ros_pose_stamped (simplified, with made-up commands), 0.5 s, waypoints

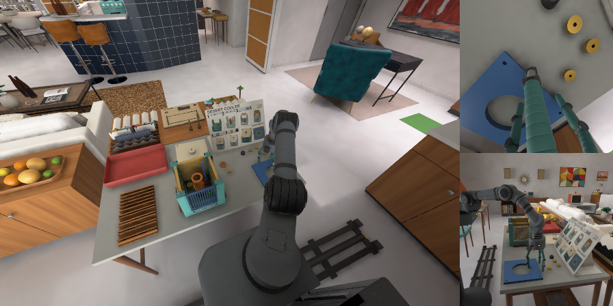R 572 -353 21, 0 0 -100, 100 -1 0, 92. Base. Camera 14 139 874, 62 -25 -74, -37 -93 0
pose: {position: {x: 0.5716, y: -0.3526, z: 0.0212}, orientation: {x: -0.712, y: -0.702, z: -0.001, w: 0.001}}
gripper: {position: 0.0923}
base: {forward: 0.0000, left: 0.0000, turn_left: 0.000}

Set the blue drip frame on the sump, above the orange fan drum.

pose: {position: {x: 0.5717, y: -0.3531, z: 0.0159}, orientation: {x: -0.712, y: -0.702, z: -0.001, w: 0.000}}
